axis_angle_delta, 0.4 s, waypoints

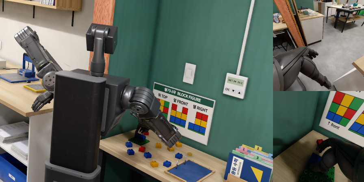R 601 -87 42, 13 35 -93, 95 -33 1, 43, tips 13 11 104, 21 67 106, 6 67 105, -8 33 49, -18 34 44. L 289 415 196, 42 40 -82, 85 -48 21, 81, tips 13 10 103, 18 -89 104, 3 -89 105, -11 -90 102, -24 -88 86. Base. Camera -1241 -542 790, 93 26 -25, 29 -95 12

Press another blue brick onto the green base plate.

right position: -5.3 0.7 1.2; rotation: -0.64 -0.09 0.77 26.5; gripper: 4.8; thumb: 0.0 -0.1 0.0; index: -0.1 0.3 0.0; middle: 0.0 0.3 0.0; ring: 0.0 0.0 0.6; little: 0.0 -0.1 0.5
left position: 0.0 0.0 0.0
base: 0.0 0.0 0.0
